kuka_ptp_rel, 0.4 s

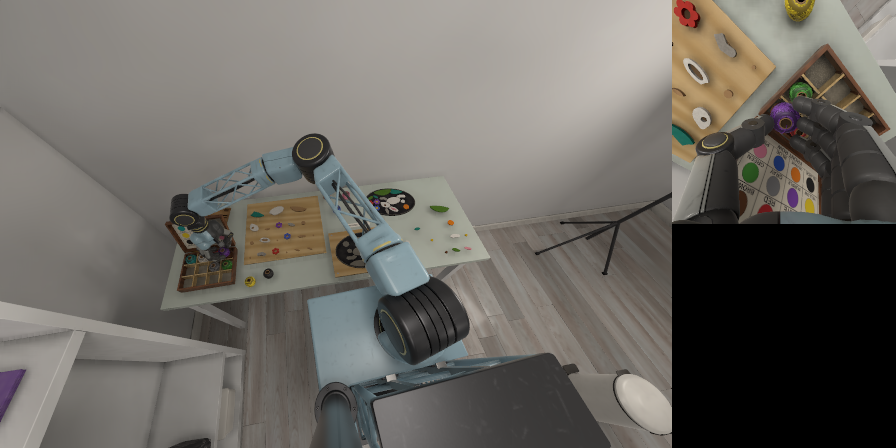R joints -12 85 73 86 -83 73 -34, 534 585 115, -1 0 -100, -64 77 0, 30, tips 0 -26 176, 30 19 177, 0 28 179, -30 20 177. Torso joints 709. Base. Head -12 57. Camera 9 189 987, 53 -11 -84, -20 -98 0

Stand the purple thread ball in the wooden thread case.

PTP_REL {A1 -10.24, A2 2.84, A3 0.46, A4 -12.10, A5 0.51, A6 1.32, A7 -1.40}
GRIP(15.8)
SET_torso({t1 2.9})
